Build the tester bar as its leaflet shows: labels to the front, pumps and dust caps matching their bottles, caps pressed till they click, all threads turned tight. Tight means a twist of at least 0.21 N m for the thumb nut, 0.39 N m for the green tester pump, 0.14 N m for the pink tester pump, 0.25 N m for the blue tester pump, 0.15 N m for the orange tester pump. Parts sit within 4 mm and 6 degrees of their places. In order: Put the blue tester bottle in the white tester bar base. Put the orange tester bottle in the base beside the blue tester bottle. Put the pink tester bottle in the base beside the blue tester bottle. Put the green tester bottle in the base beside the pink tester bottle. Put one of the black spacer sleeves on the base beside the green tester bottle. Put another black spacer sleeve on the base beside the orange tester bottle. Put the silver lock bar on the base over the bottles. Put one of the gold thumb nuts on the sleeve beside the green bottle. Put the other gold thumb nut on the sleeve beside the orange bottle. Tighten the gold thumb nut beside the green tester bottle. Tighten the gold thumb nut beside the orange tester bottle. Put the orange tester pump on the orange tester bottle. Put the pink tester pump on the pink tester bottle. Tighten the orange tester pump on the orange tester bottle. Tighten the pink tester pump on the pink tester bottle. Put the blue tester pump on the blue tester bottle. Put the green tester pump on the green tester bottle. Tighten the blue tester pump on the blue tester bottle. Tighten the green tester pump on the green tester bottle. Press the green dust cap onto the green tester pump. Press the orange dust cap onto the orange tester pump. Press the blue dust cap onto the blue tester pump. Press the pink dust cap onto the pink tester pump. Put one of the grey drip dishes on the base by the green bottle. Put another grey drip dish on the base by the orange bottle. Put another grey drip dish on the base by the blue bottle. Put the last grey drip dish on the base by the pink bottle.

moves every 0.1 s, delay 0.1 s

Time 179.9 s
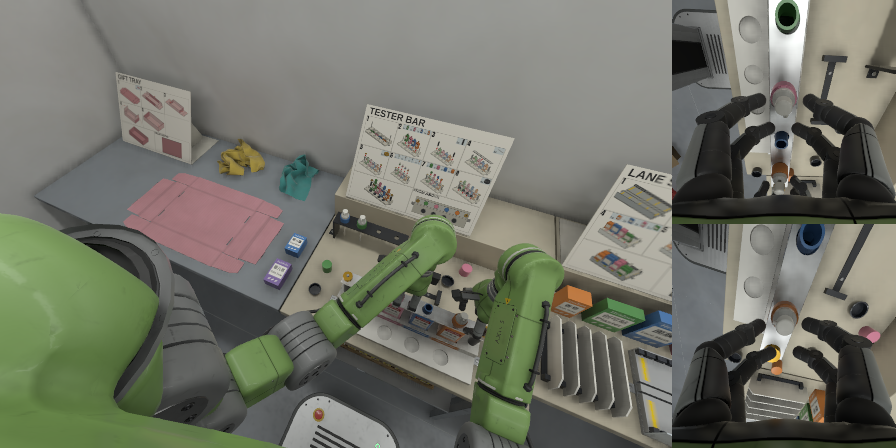C552 R586672309500600500508500600041t518472647i518528647m482520645r482480645e557635241 L545671326500600500538500592041t519528647i518472647m482480645r482520645e485628282

R554485489500467500500r500497501 L453478529500467500500
R558490487500464499500m500502500 L447489534500461500500m500498500r500502500
R557493485500463499500 L445497535500459501500
R556494481500463499500m500501500r500499500 L444499535500459501500
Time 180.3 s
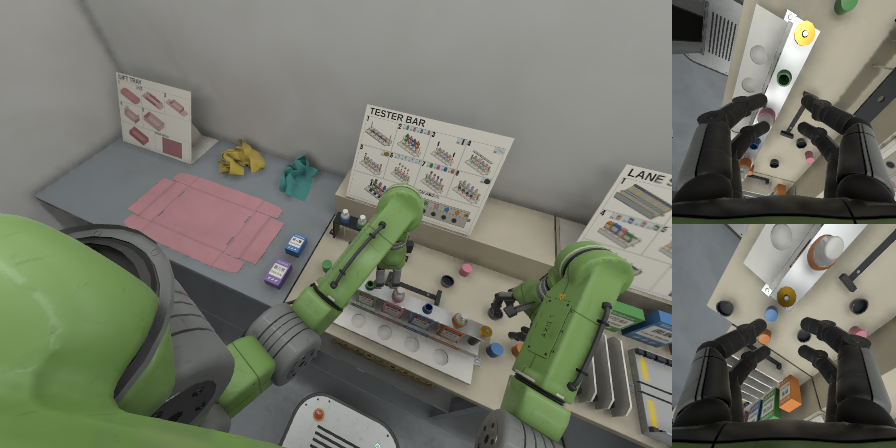C552 R607665304499600500464499593037t518474647i518526647m482525646r482475647e565627245 L528661337501600500495500600037t518526647i518473647m482475647r482526646e477622284

R552496476500465499500 L445500535500460501500
R544498475500469499500 L449500536500460501500
R531499480500477499500 L458501538500460500500
R519499487500485499500e506498500 L469501543501460500500e499485526
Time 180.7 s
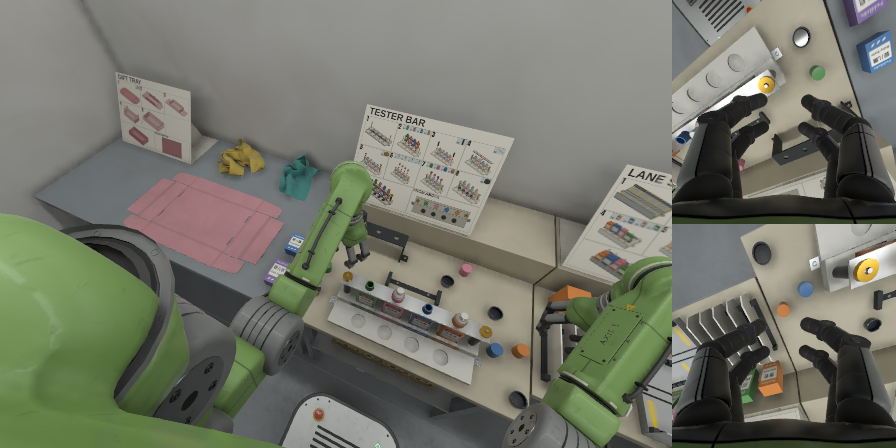C552 R628664295499600500424499565037t518474647i518526647m482526646r482474647e573622245 L506661352500600499441501581037t518526647i518473647m482474646r482526646e471619287

R509499494 L482502548501460501500e504483535
R502499498500498499500 L494502553501460501500e509484543
L506504556501460500500e513485549
L514504558501460500500
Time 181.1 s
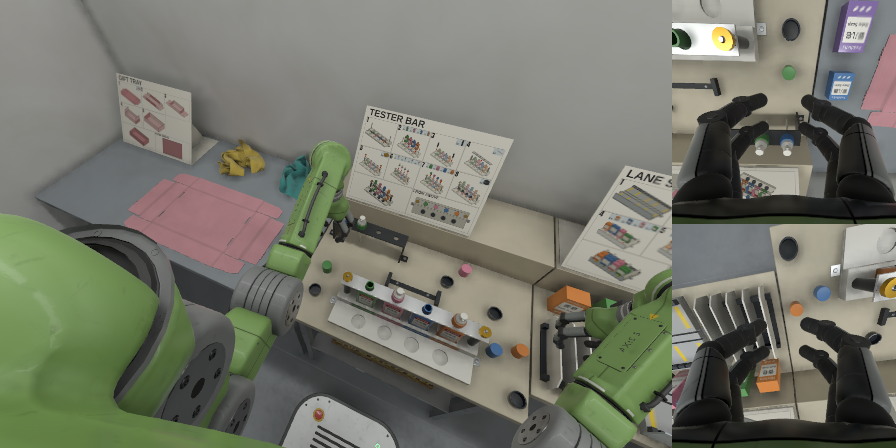C552 R633665291499600500416499554037t518474647i518526647m482526646r482474647e576622245 L499663372500600499407500536037t518526647i518474647m482474646r482526646e473614301

L518506559502460500500
L518508554502465500500
Re496482497 L514512541502473500500e514483540
L509512526503482500500
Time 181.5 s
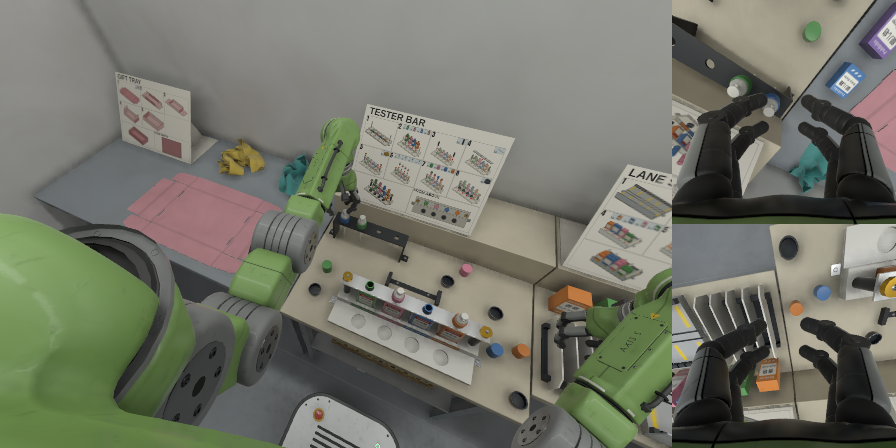C552 R633664291500600500416500554037t518474647i518526647m482526646r482474647e575622244 L505665395500600498402499482037t518526647i518474647m482474646r482526646e480602323

L504509511
hold
L500501499501500499500
L500500499
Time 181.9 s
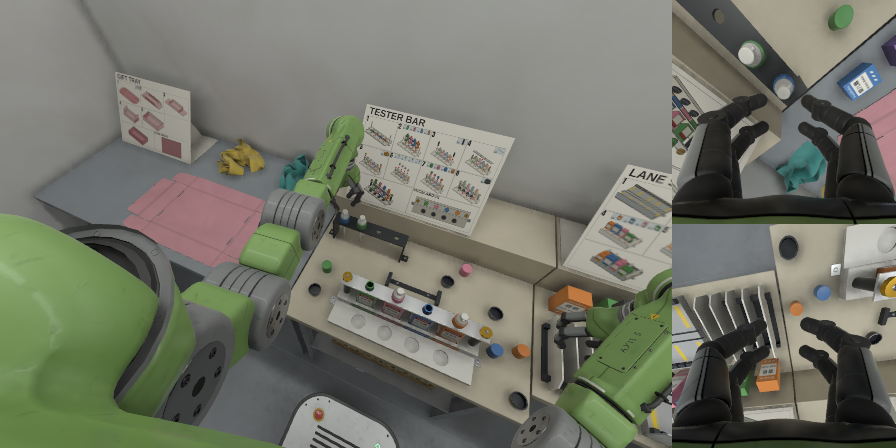C552 R633664291500600500416500554037t518474647i518526647m482526646r482474647e575622244 L508669402500600500406500466037t518526647i518474647m482474646r482526646e482600329

hold
hold
hold
hold
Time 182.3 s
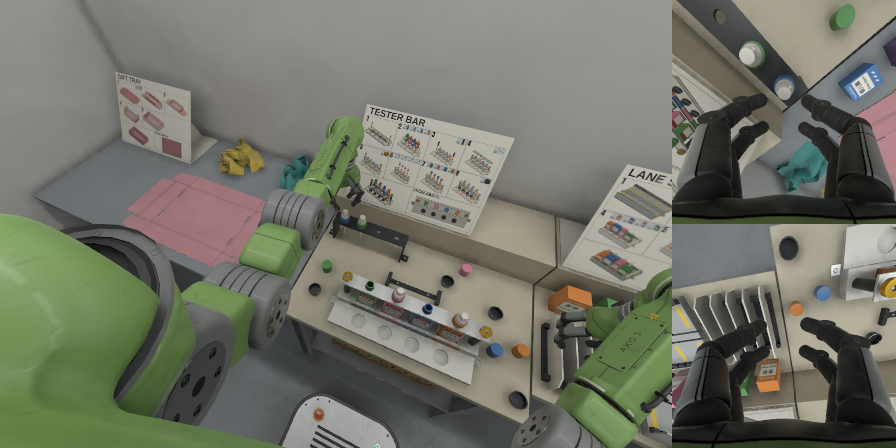C552 R633664291500600500416500554037t518474647i518526647m482526646r482474647e575622244 L508670402500600500406500466037t518526647i518474647m482474646r482526646e482600329

L499498498
L499498497
hold
hold
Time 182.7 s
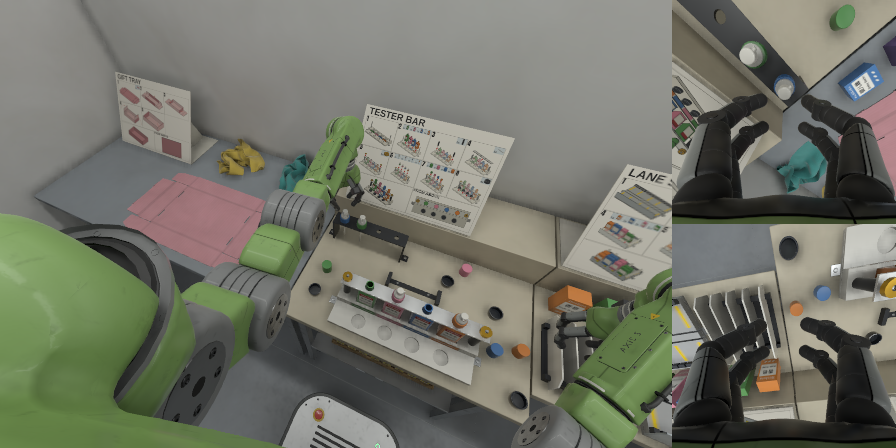C552 R633664291500600500416500554037t518474647i518526647m482526646r482474647e575622244 L508669402500600500406500466037t518526647i518474647m482474646r482526646e482600329

hold
L499506499
L499514498500499501500
L499522498
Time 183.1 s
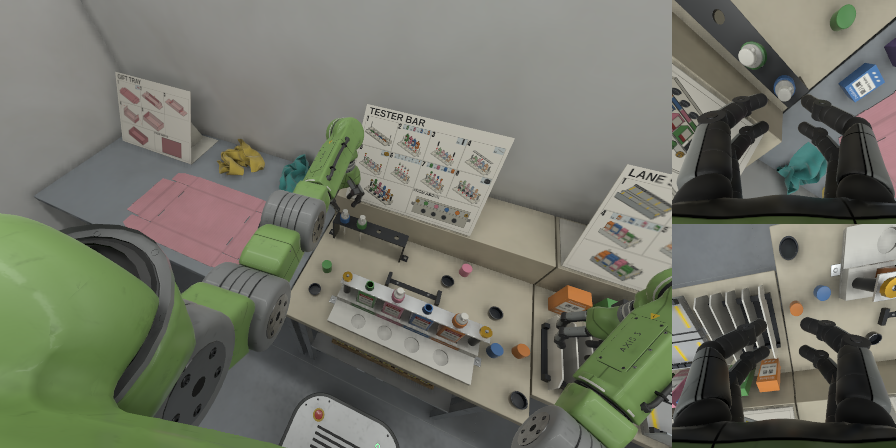C552 R633664291500600500416500554037t518474647i518526647m482526646r482474647e575622244 L508671402500600500406500466037t518526647i518474647m482474646r482526646e482601329

L500526498
L499525498
L499519499
L499511499
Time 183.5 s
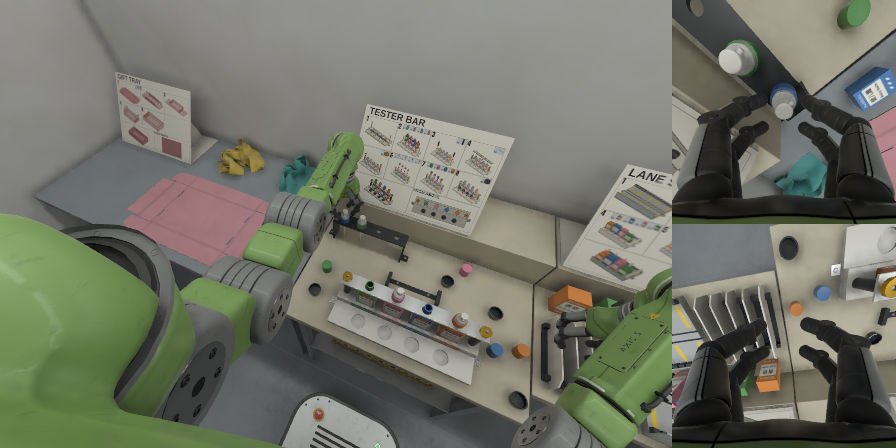C552 R633664291500600500416500554037t518474647i518526647m482526646r482474647e575622244 L508682402499600499406499465037t518526647i518474647m482474646r482526646e483603330

L499505499
hold
hold
hold
Lt500494500i500506500m500505500r500495500
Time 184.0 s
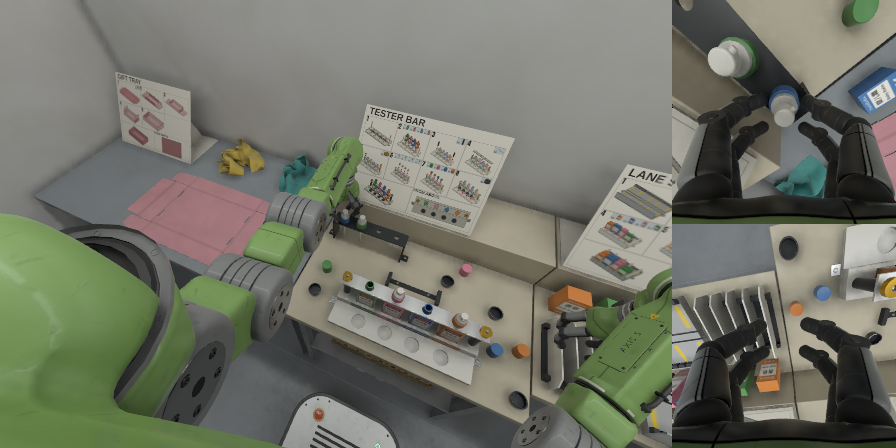C552 R633664291500600500416500554037t518474647i518526647m482526646r482474647e575622244 L508684402499600500406499465037t518526647i518474647m482474646r482526646e483604331

Lt500490500m500510500r500490500
Lt500495500i500506500r500494500
Lt500501500i500501500m500505500r500495500
Lt500497499i500505498m500501499
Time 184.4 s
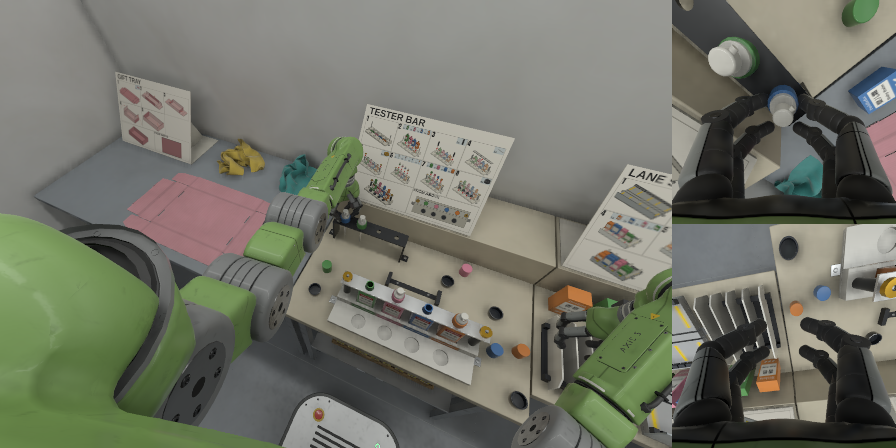C552 R633664291500600500416500554037t518474647i518526647m482526646r482474647e575622244 L508684402499600500406499465029t518521647i518476648m482482647r482519646e483604331

Lt500492498i500510497m500505498r500494498
Lt500489497i500512496m500508497r500491497
hold
L499492498i500512496
L499481498
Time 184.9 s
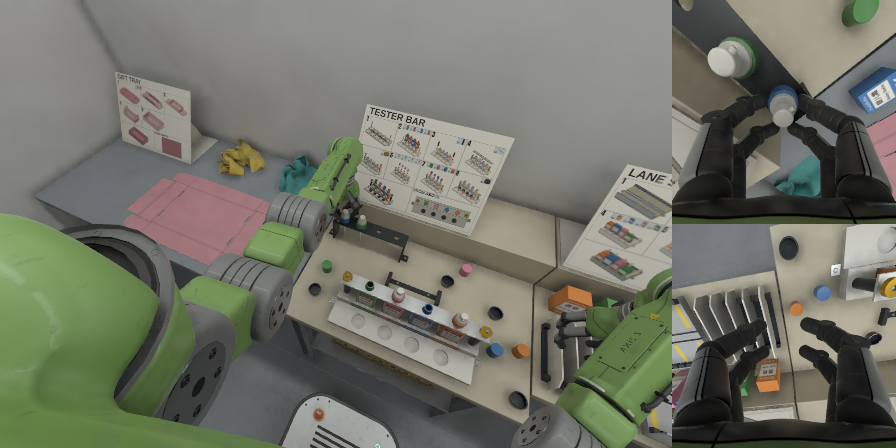C552 R633664291500600500416500554037t518474647i518526647m482526646r482474647e575622244 L508684402499600500406499465027t518520647i518477647m482489644r482511644e483604331

L499465499
L500451498
L500441498
L500438497500500500500
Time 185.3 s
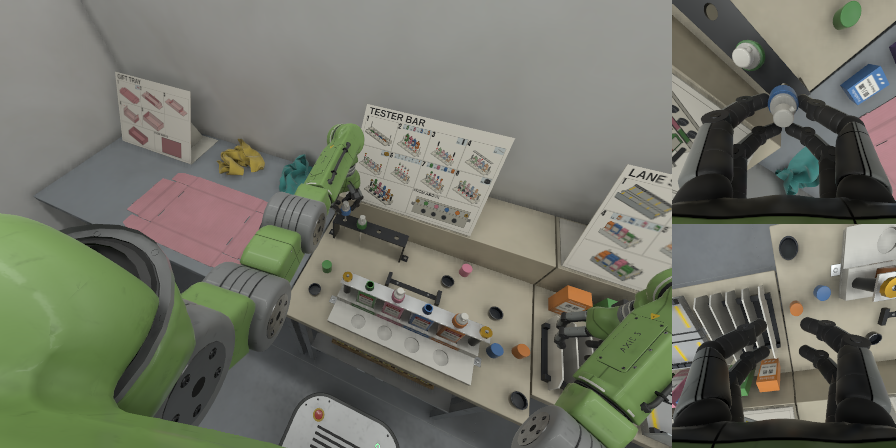C552 R633664291500600500416500554037t518474647i518526647m482526646r482474647e575622244 L508671402500600500406500465027t518520647i518477647m482490643r482509644e482601329

L507446487500499500500
L518464469499497500500
L528480454499496500500
L532490447499495500500e509507466
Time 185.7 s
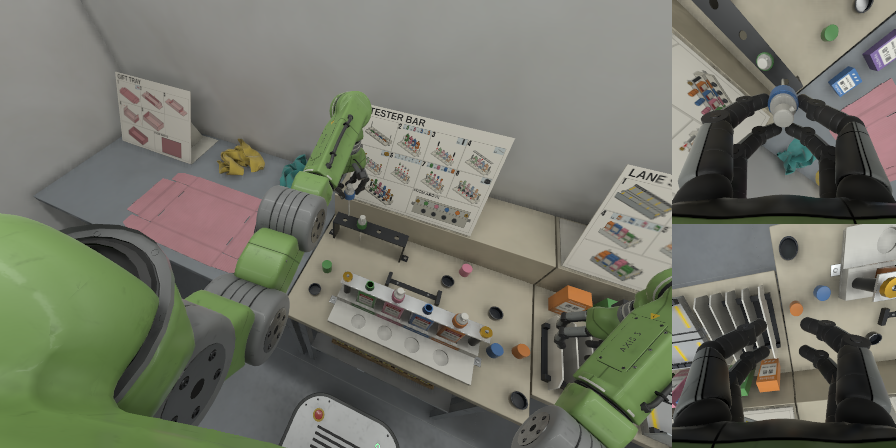C552 R633664291500600500416500554037t518474647i518526647m482526646r482474647e575622244 L511650396500600501407500464027t518520647i518477647m482490643r482509644e483594323

L533495445498495500500
L534497446498495500500
L534498446499495500500
L534498446499495500500
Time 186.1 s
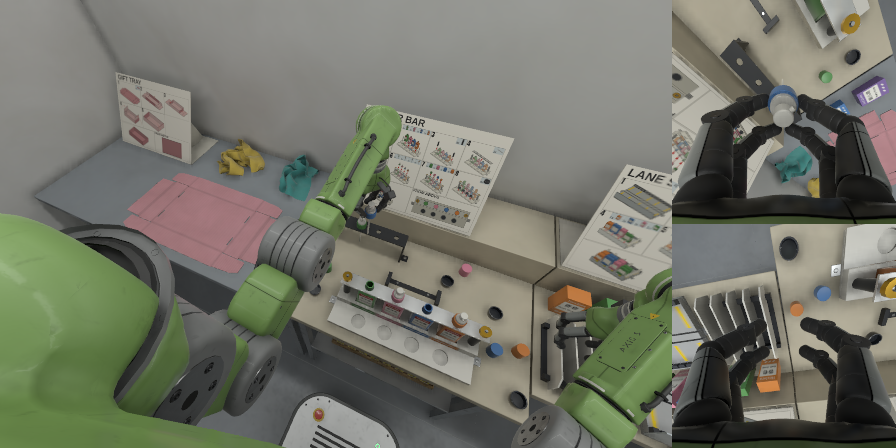C552 R633664291500600500416500554037t518474647i518526647m482526646r482474647e575622244 L525647375500600502410501457027t518520647i518477647m482490643r482509644e486597308

L533497446498495500500e507504473
Re501500501 L533497446498495500500e508508477
Re501499501 L534497446499495500500e509510478
L534497446499495500500
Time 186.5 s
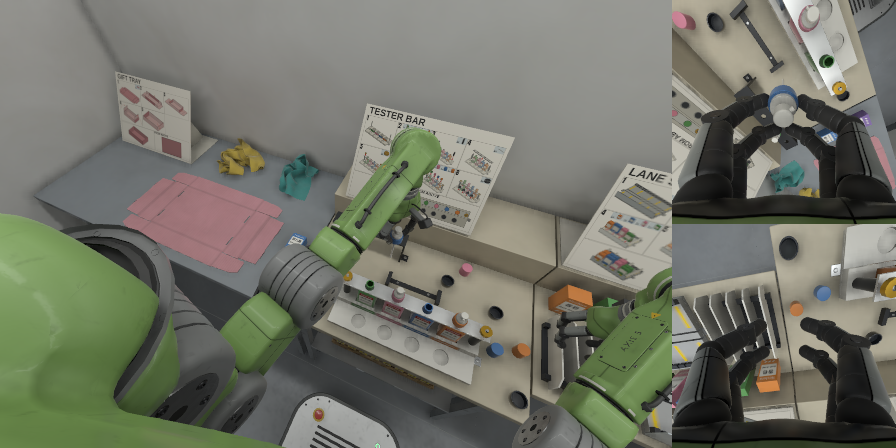C552 R633663291499600500416500554037t518474647i518526647m482526646r482474647e575621244 L539645353500600501413500451027t518520647i518477647m482490643r482509644e488598296

L533498446499495499500
L532498447499495499500
L527502455499496500500
L520510467499497500500
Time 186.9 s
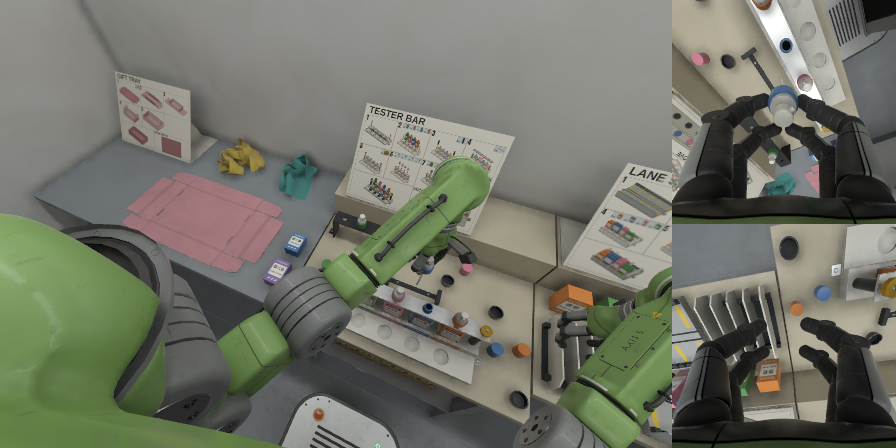C552 R633663291500600500416500554037t518474647i518526647m482526646r482474647e575621244 L552644331500600502417501445027t518520647i518477647m482490643r482509644e490598286

L511513481
L504510492
L500504498499500499500
hold
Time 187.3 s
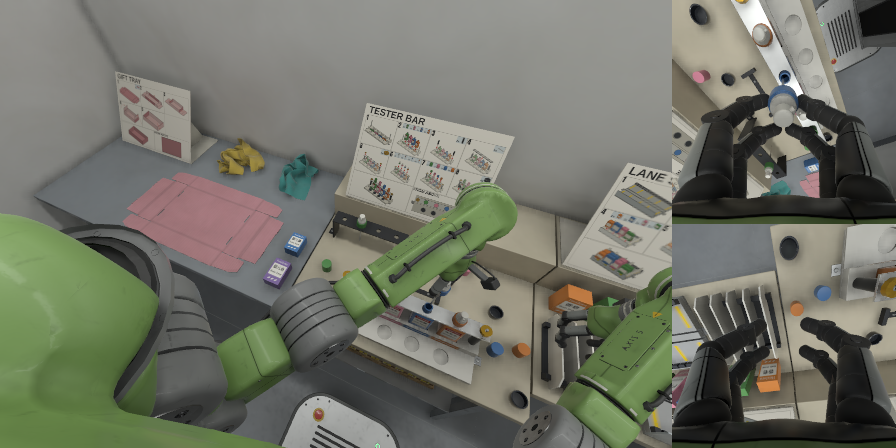C552 R633663292500600500416500554037t518474647i518526647m482526646r482474647e575621245 L558648322500600501418500442027t518520647i518477647m482490643r482509644e492599283

L498499499
hold
hold
L497505499
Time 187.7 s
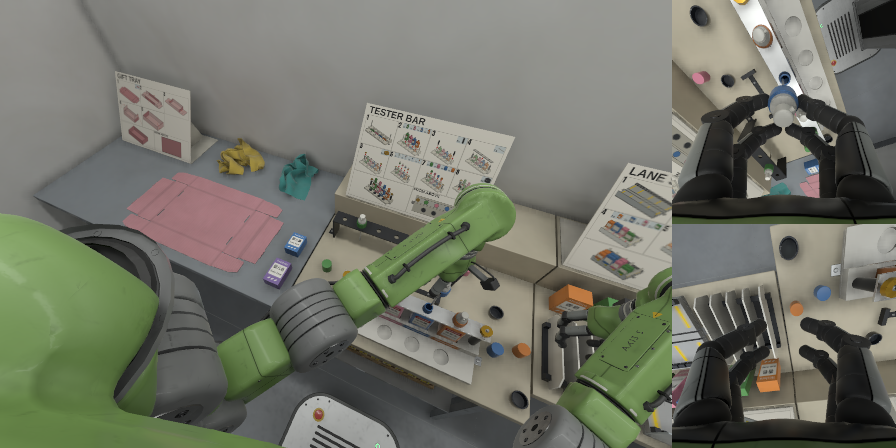C552 R633663291500600500416500554037t518474647i518526647m482526646r482474647e575621245 L558648322500600500418500442027t518520647i518477647m482490643r482509644e492599283

L496513499
L496522499
L498529499
L499537499
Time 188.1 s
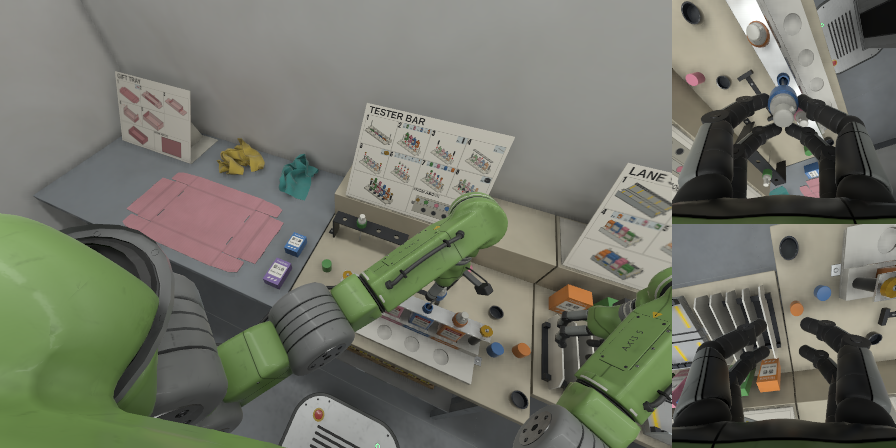C552 R633663291500600500416500554037t518474647i518526647m482526646r482474647e575621245 L557655322500600500418500442027t518520647i518477647m482490643r482509644e491602283

L499541499
L498535500
L498525500
L499512499
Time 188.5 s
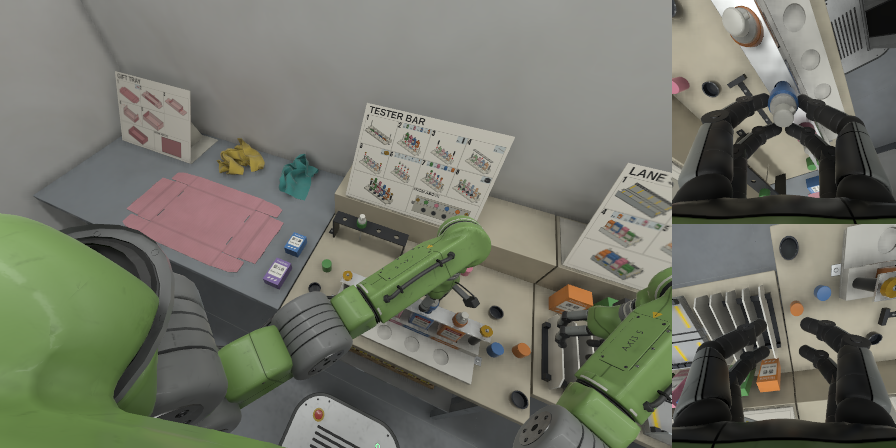C552 R633663291500600500416500554037t518474647i518526647m482526646r482474647e575621244 L557670322500600500418500442027t518520647i518477647m482490643r482509644e491609283

hold
L499499499
hold
hold
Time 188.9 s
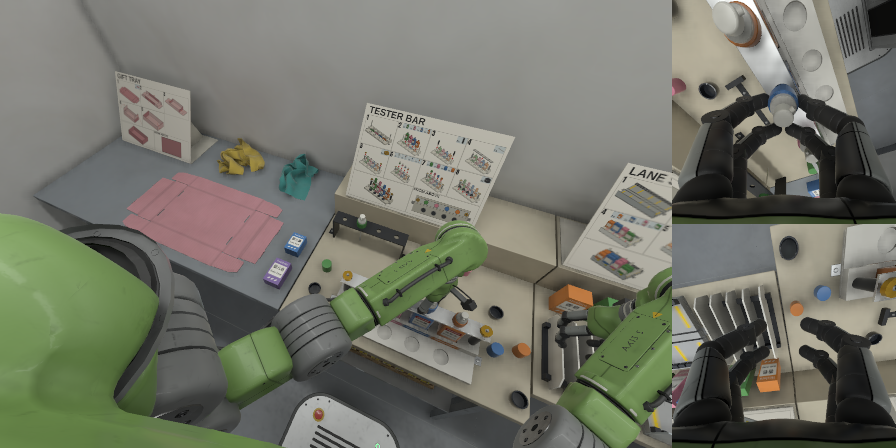C552 R633663291500600500416500554037t518474647i518526647m482526646r482474647e575621245 L557673321500600500418500442027t518520647i518477647m482490643r482509644e490611282

hold
L498499500
L498499501
hold
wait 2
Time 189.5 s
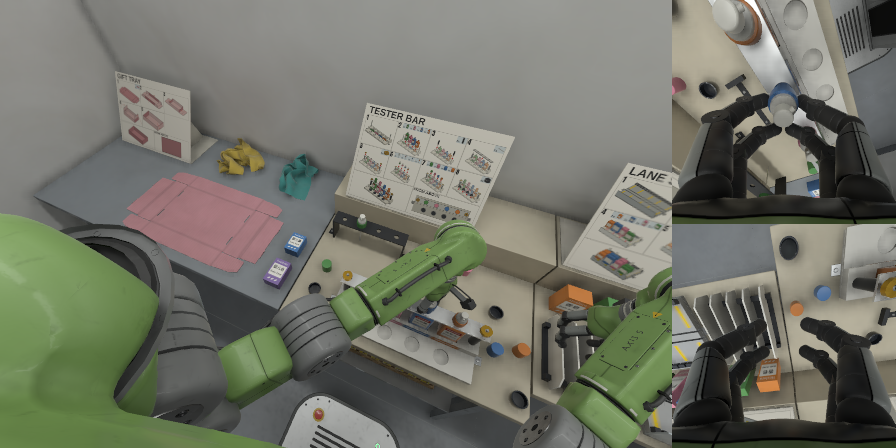C552 R633663291500600500416500554037t518474647i518526647m482526646r482474647e575621245 L557672322500600500418500442027t518520647i518477647m482490643r482509644e490611283

L499501499
L499503499
L499504499
L498505499
L498504500
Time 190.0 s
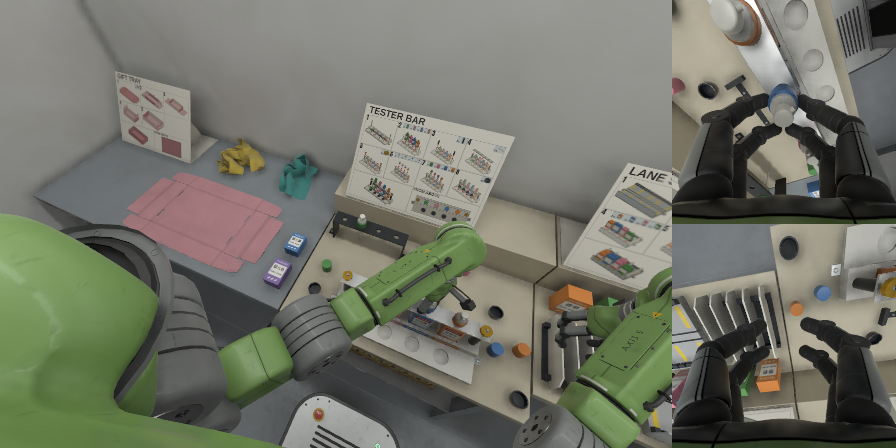C552 R633663291500600500416500554037t518474647i518526647m482526646r482474647e575621245 L557674322500600500418500442027t518520647i518477647m482490643r482509644e490611283

hold
hold
hold
R493499504500490500500 L499500499t500495499i500506499
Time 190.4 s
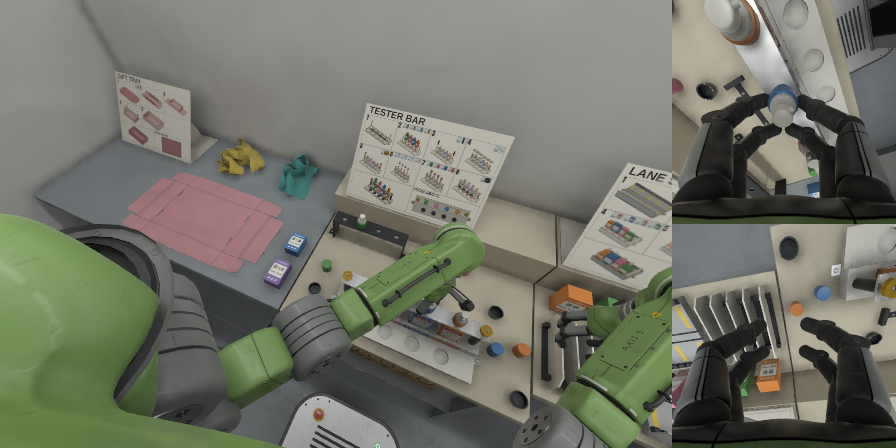C552 R633663292500600500416500554037t518474647i518526647m482526646r482474647e575621245 L557675322500600500418500442027t518520647i518477647m482490643r482509644e490612283

R487499508500480500500 Lt500501500i500501500
R480499512500470500500 Li500499500m500499500r500501500
R477499514501465499500 L498497500t500502500i500498500m500498500r500502500
R475499515501461499500 L498486500t500502500i500498500m500497500r500503500
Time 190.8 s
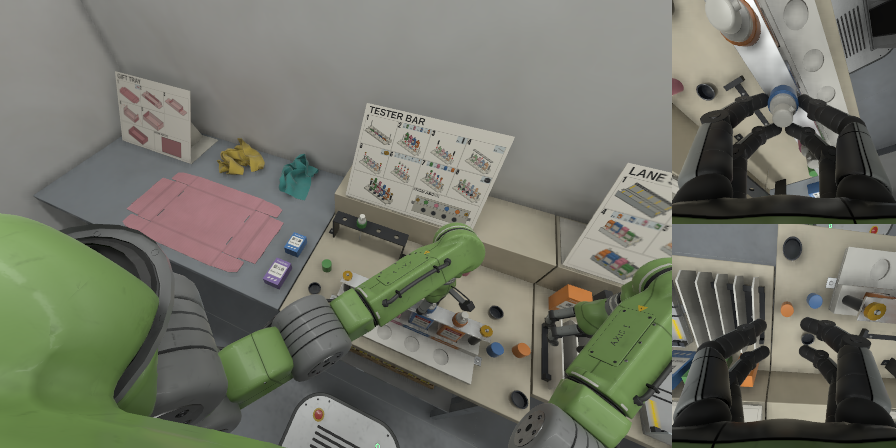C552 R627663295499600500403500525037t518474647i518526647m482526646r482474647e573620245 L557675322500600500418500442030t518522647i518476647m482490643r482510644e490612283

R475499515500461500500 L497473502500498500500t500503499i500497499m500496500r500504500
R476499516500461500500 L491462512500490500500t500505500i500495500m500489502r500512502
R476499516500461500500 L484459524499480500500t500503500i500497500m500488503r500512503e499486511
R476499516500461500500 L477472538499470500500i500499500m500489502r500511502
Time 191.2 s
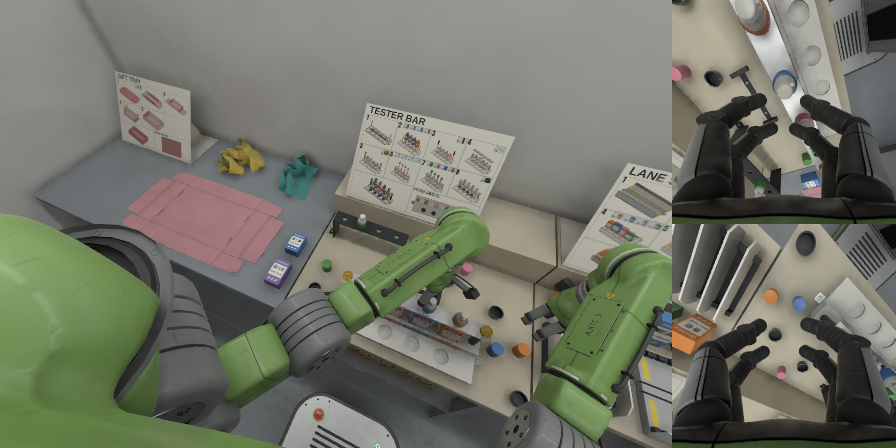C552 R618663302500600500405500469037t518474647i518526647m482526646r482474647e569618246 L555663325500600500424501435038t518526647i518472647m482483644r482517645e490607283

R475499515500461500500 L472490547500463500500i500502500
R474499514500461500500 L469504551500460501500m500496501r500504501
R474497513501461500500 L469508551500460500500
R474496511501461501500 L469509551501459500500
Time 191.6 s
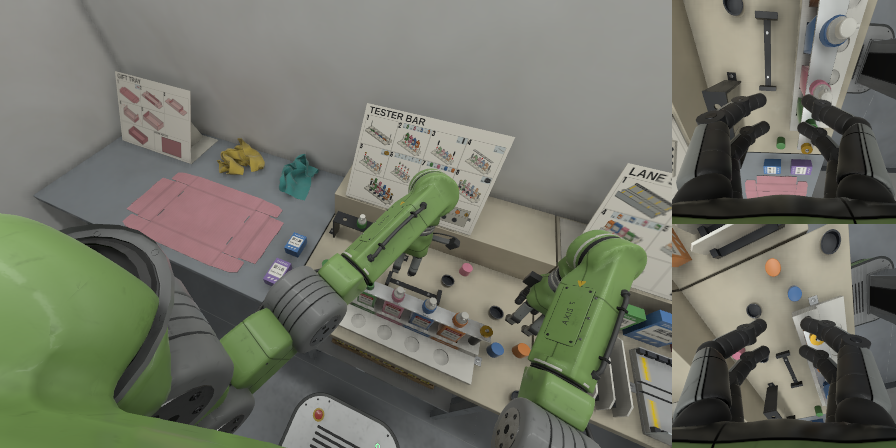C552 R608663309501600500437500422037t518474647i518526647m482526646r482474647e566616246 L545660345500600499467499406038t518527647i518473647m482474646r482526646e489604291

R474494509500461501500 L468510550501459500500
R474493507500461500500 L469510550501459500500
R473492505500461500500e492497499 L470510550501460500500e497504531
R472491504500461500500 L469510550501460500500e497504533
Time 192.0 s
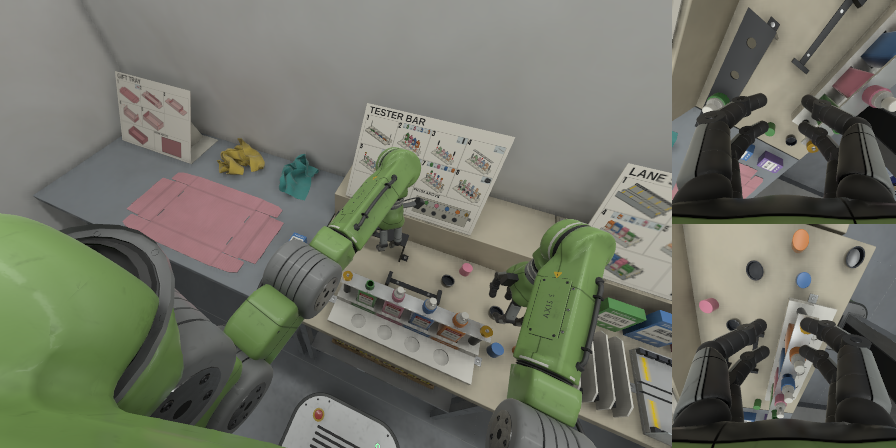C552 R598660313500600500489500401037t518474647i518526647m482526646r482474647e562613246 L532664366500600499525499403037t518527647i518473647m482473647r482526647e487602302

R472489502500461501500 L470510548501461500500e497502533
R472487501500461501500 L475507542502466500500e497499530
R472489499500461501500 L480507532502474500500e498499524
R472487498500461500500e496495498 L489503518502485500500e499498514
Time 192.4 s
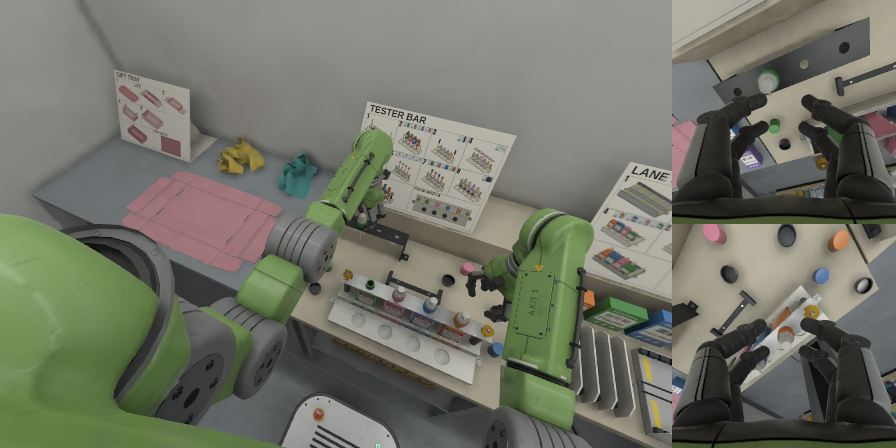C552 R586655314500600500544500410037t518474647i518526647m482526646r482474647e558609244 L522667385500600499570499429037t518527647i518473647m482473647r482526647e487601315

R471486497500461500500e496500501 L495500507502493500500e500499506
R471489497500461501500 L499501500501498500500
R472489498500461501500
R472493498500461500500
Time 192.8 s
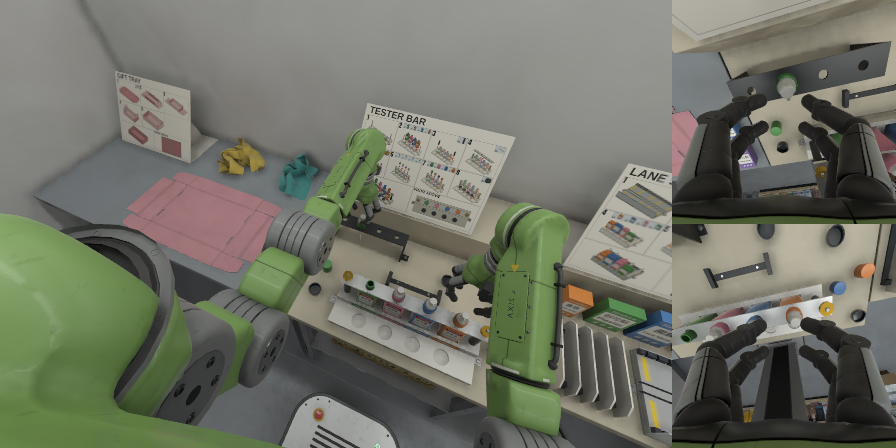C552 R574651314500600500585500448037t518474647i518526647m482526646r482474647e555609242 L519669389500600500577500436037t518527647i518473647m482473647r482526647e486601319

R472499498500461500500
R474514498500464501500
R477529498500469501500
R486544498500480501500
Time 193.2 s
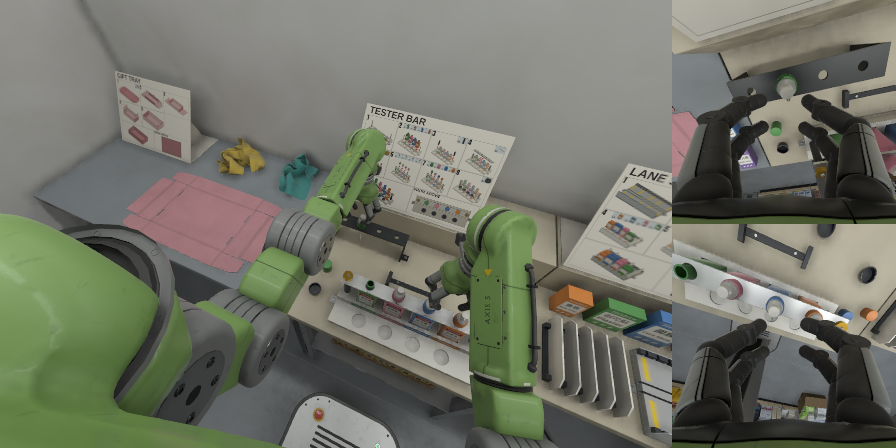C552 R563654313500600500600500499037t518474647i518526647m482526646r482474647e552611240 L520669389500600500577500436037t518527647i518473647m482473647r482526647e486601319

R495550499
R499543499
R500529499
R500515499e500512499 Le501498501
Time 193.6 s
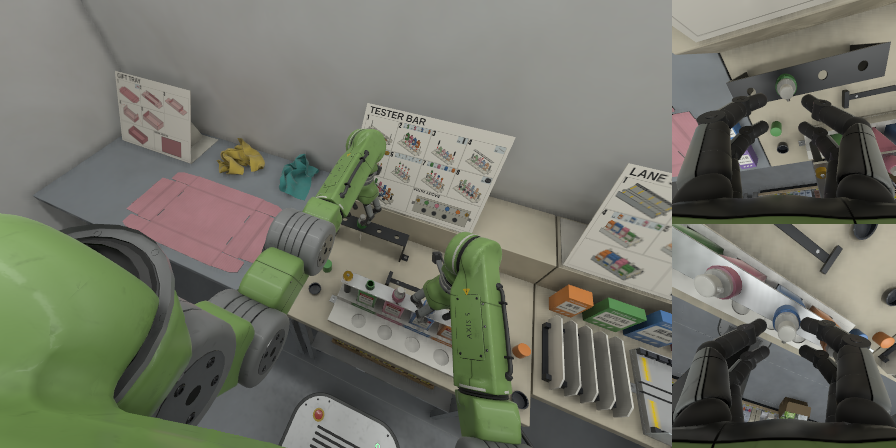C552 R561672313500600499599500512037t518474647i518526647m482526646r482474647e551620238 L520669389500600500577500436037t518527647i518473647m482473647r482526647e486602319

hold
hold
hold
hold
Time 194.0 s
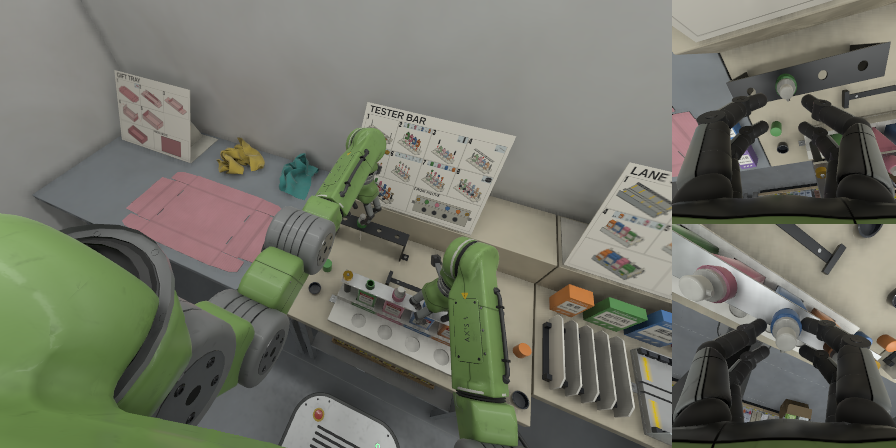C552 R561674313500600500599500511037t518474647i518526647m482526646r482474647e551623237 L520668389500600500577500436037t518527647i518473647m482473647r482526647e486601319

hold
R501500499
L501499498
hold
R500499499
hold
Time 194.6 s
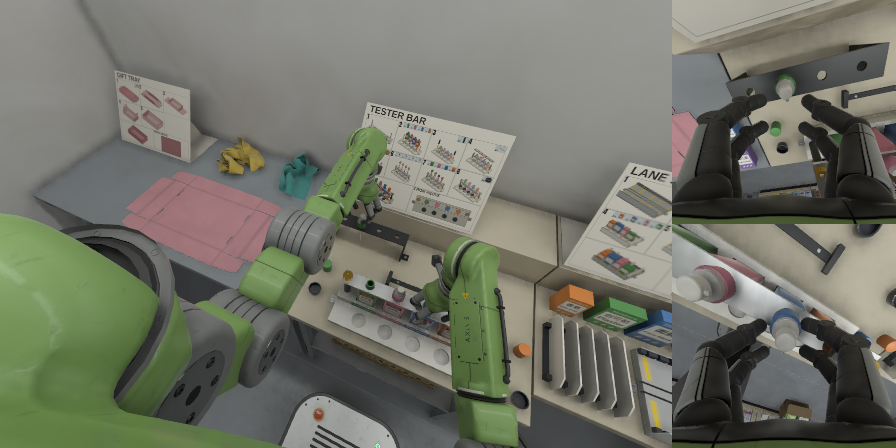C552 R561674313500600500599500511037t518474647i518526647m482526646r482474647e551623237 L520668388500600500577500436037t518527647i518473647m482473647r482526647e486600319

hold
Re500494501 L500506499i500501500
L501514499
L501522499
L501526498
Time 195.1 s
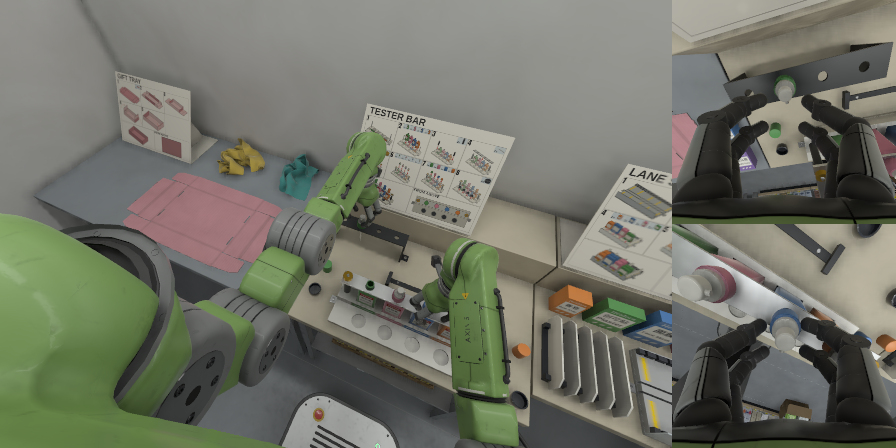C552 R561675314500600500599500511037t518474647i518526647m482526646r482474647e551622237 L520672388500600500577500436037t518527647i518474647m482473647r482526647e487602319

L500524499
L500519499
L500511499
L500505499
